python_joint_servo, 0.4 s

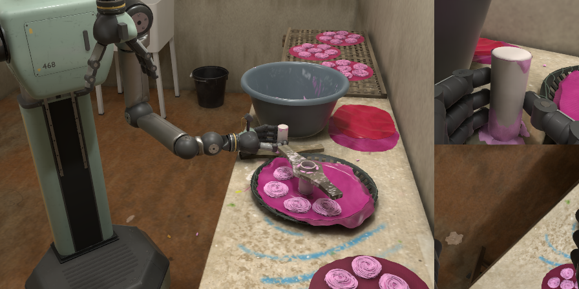R joints 146 2 -118 86 -70 58 80, 486 13 414, 0 0 -100, 0 100 0, 126, tips 0 -75 145, 23 74 147, 0 74 147, -23 74 147. L joints -9 -1 6 102 63 -6 88, 445 551 54, 37 92 -8, 93 -37 1, 26, tips 0 22 144, 23 -21 146, 0 -21 146, -23 -22 146. Torso joints 679. Camera 1435 -361 798, -72 48 -49, 56 82 -2
right.servo_j([2.552, 0.033, -2.063, 1.503, -1.224, 1.005, 1.397])
right.gripper.move(0.126)
right.move_thumb(0.000, -0.075, 0.145)
right.move_index(0.023, 0.074, 0.147)
right.move_middle(0.000, 0.074, 0.147)
right.move_ring(-0.023, 0.074, 0.147)
left.servo_j([-0.159, -0.013, 0.098, 1.785, 1.091, -0.102, 1.537])
left.gripper.move(0.026)
left.move_thumb(0.000, 0.022, 0.144)
left.move_index(0.023, -0.021, 0.146)
left.move_middle(0.000, -0.021, 0.146)
left.move_ring(-0.023, -0.022, 0.146)
torso.move(0.679)

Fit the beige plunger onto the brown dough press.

right.servo_j([2.552, 0.034, -2.062, 1.505, -1.224, 1.005, 1.397])
left.servo_j([-0.160, -0.017, 0.093, 1.826, 1.099, -0.115, 1.500])
left.gripper.move(0.011)
left.move_thumb(0.000, -0.003, 0.132)
left.move_index(0.023, -0.006, 0.141)
left.move_middle(0.000, -0.007, 0.141)
left.move_ring(-0.023, -0.008, 0.142)
